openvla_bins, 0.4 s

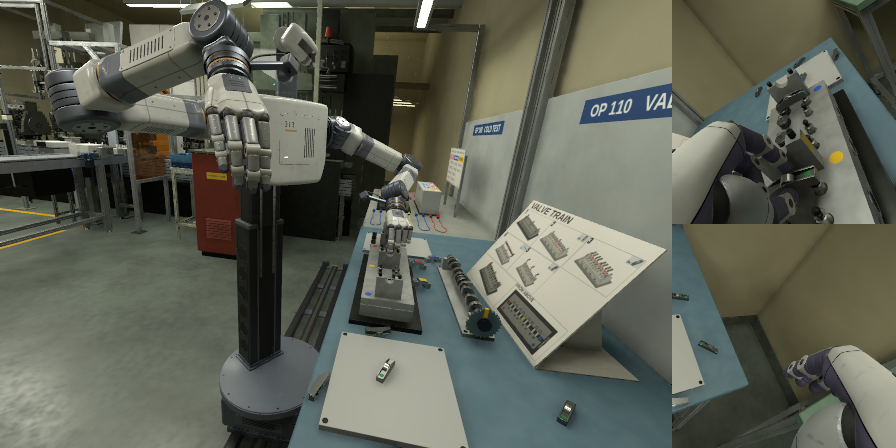R -123 -70 437, -7 96 28, 46 28 -84, 96, tips 15 -12 123, 21 106 124, 4 106 125, -13 107 122, -28 104 102. L 158 86 904, -13 99 -2, -4 1 100, 0, tips 17 -49 121, 22 -79 127, 6 -43 74, -10 -40 66, -22 -39 59. Base. Camera 1270, 7 -96 -28

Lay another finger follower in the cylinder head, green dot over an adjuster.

128 128 128 128 128 128 255 128 128 128 128 128 128 128 128 128 128 128 128 128 128 128 129 118 125 128 128 128 0 128 128 128 128 131 128 128 128 128 128 128 128 128 128 128 128 128 128
